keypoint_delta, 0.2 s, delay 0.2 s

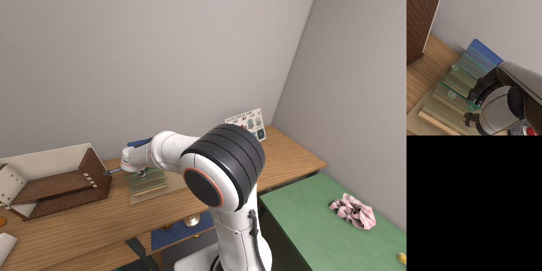R -326 611 489, -2 100 6, -36 -7 93, 15, tips 22 47 177, 34 83 178, 8 83 178, -14 58 94, -30 56 85. Base. Camera 791, 0 59 81, 100 0 0

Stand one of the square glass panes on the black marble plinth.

R500500500495499514505501486t500508500i500490500m500490500r500499499l501500499 B500500500
